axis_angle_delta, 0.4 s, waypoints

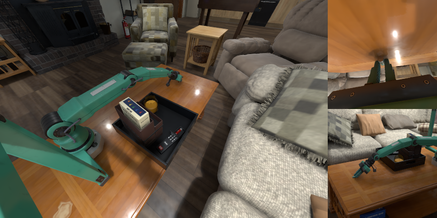R 821 -106 18, 74 -10 -67, 6 100 -8, 13. Camera 44 -475 584, 54 38 -75, 57 -82 0

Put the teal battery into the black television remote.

position: -4.8 0.6 1.3; rotation: -0.29 0.93 0.22 0.6; gripper: 0.0
